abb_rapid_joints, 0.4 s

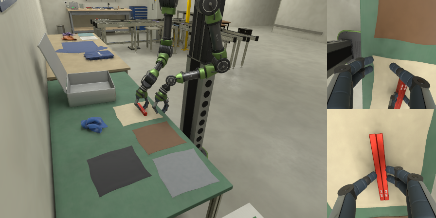R joints -42 -4 79 -36 -50 -118, 395 -1 31, 0 1 -100, -100 4 0, 18, tips 0 -18 145, 12 17 146, -12 17 146. L joints -25 -28 103 -24 -40 -142, 313 147 62, 0 0 -100, 100 -1 0, 35, tips 0 27 145, 12 -26 146, -12 -26 146. Torso joints 816. Base. Camera 907 1238 817, -42 -75 -51, -88 47 4
T_ROB_R: MoveAbsJ [-42.2,-4.3,79.0,-35.8,-49.7,-117.8], vmax, fine, tool0;
T_ROB_R: g_MoveTo 18.2;
T_ROB_R: Set_thumb [0.0,-18.3,144.7];
T_ROB_R: Set_index [11.5,16.7,146.0];
T_ROB_R: Set_middle [-11.5,17.4,146.4];
T_ROB_L: MoveAbsJ [-24.5,-28.3,103.4,-24.1,-39.8,-142.2], vmax, fine, tool0;
T_ROB_L: g_MoveTo 35.3;
T_ROB_L: Set_thumb [0.0,26.7,145.2];
T_ROB_L: Set_index [11.5,-25.9,146.3];
T_ROB_L: Set_middle [-11.5,-25.5,146.3];
Set_torso [815.9];
Set_base [0.0,0.0,0.0];

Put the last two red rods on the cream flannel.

T_ROB_R: MoveAbsJ [-42.3,-4.4,79.1,-36.1,-49.8,-117.5], vmax, fine, tool0;
T_ROB_R: g_MoveTo 24.8;
T_ROB_R: Set_thumb [0.0,-22.4,145.2];
T_ROB_R: Set_index [11.5,20.8,146.4];
T_ROB_R: Set_middle [-11.5,21.3,146.7];
T_ROB_L: g_MoveTo 35.2;
T_ROB_L: Set_thumb [0.0,26.8,145.1];
T_ROB_L: Set_index [11.5,-25.3,146.2];
T_ROB_L: Set_middle [-11.5,-25.6,146.2];
